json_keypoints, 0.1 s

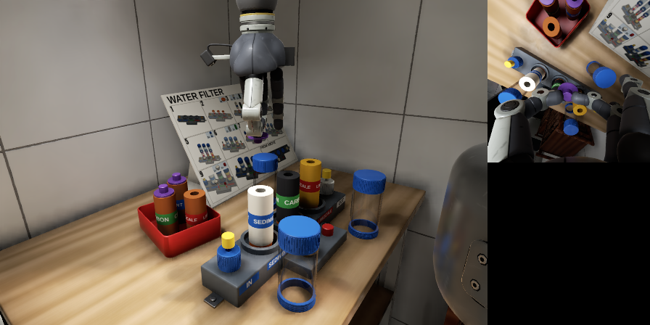R 580 109 935, 0 0 -100, 87 -49 0, 12, tips 0 -21 158, 30 99 175, 0 15 159, -30 95 176. Camera 41 310 1081, 90 -28 -34, -31 -95 -3
{"arm": {"points": [579.5, 109.1, 1054.7, 565.6, 117.0, 934.7, 593.8, 101.3, 934.7], "thumb": [0.0, -21.1, 157.6], "index": [30.3, 99.1, 174.7], "middle": [0.0, 14.5, 159.2], "ring": [-30.3, 95.2, 176.2]}}

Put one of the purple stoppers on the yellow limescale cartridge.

{"arm": {"points": [574.4, 49.7, 1042.9, 564.7, 53.8, 922.9, 582.6, 44.8, 922.8], "thumb": [0.0, -15.6, 155.0], "index": [30.3, 96.2, 175.6], "middle": [0.0, 6.0, 155.3], "ring": [-30.3, 95.7, 175.8]}}
